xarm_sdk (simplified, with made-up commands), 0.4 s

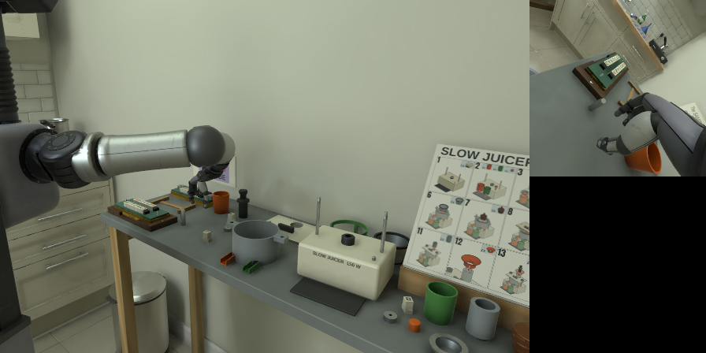R 458 -244 918, -1 -1 -100, 34 94 -1, 29, tips 13 11 105, 13 67 105, 5 36 62, -8 34 56. Base. Camera -530 -792 1331, 91 30 -28, 32 -95 2
arm.set_servo_cartesian([458.4, -243.7, 917.9, -179.4, -0.7, 160.0])
arm.set_gripper_position(302)
arm.move_thumb(13.0, 10.5, 104.5)
arm.move_index(12.6, 67.2, 105.3)
arm.move_middle(5.0, 36.3, 62.5)
arm.move_ring(-8.4, 33.9, 55.7)
base.move(0.0, 0.0, 0.0)

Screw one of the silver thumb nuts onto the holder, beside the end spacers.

arm.set_servo_cartesian([462.3, -329.1, 903.2, -179.9, 0.0, 197.7])
arm.set_gripper_position(301)
arm.move_thumb(13.1, 10.9, 104.6)
arm.move_index(12.6, 67.4, 105.3)
arm.move_middle(5.0, 36.3, 61.8)
arm.move_ring(-8.6, 33.9, 56.1)
base.move(0.0, -0.1, 0.0)
